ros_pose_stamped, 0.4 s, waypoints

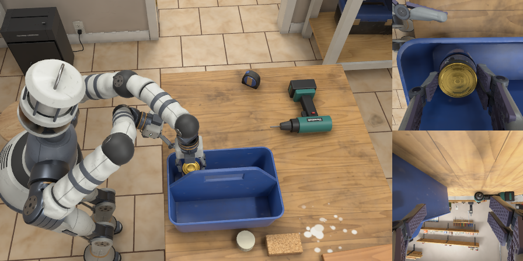R 456 71 92, 90 -17 -41, 19 98 0, 96. L 470 -71 117, 3 -2 -100, 100 -1 3, 59. Camera 446 -672 1229, 4 56 -83, 100 -7 0
right_pose: {position: {x: 0.4558, y: 0.0708, z: 0.0917}, orientation: {x: 0.079, y: 0.835, z: -0.051, w: 0.542}}
right_gripper: {position: 0.0956}
left_pose: {position: {x: 0.4701, y: -0.0712, z: 0.1169}, orientation: {x: 0.709, y: 0.705, z: 0.005, w: 0.019}}
left_gripper: {position: 0.0589}

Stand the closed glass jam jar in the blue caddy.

right_pose: {position: {x: 0.4556, y: 0.0705, z: 0.0915}, orientation: {x: 0.079, y: 0.835, z: -0.051, w: 0.542}}
left_pose: {position: {x: 0.4704, y: -0.0718, z: 0.1146}, orientation: {x: 0.708, y: 0.706, z: 0.005, w: 0.015}}
left_gripper: {position: 0.0840}
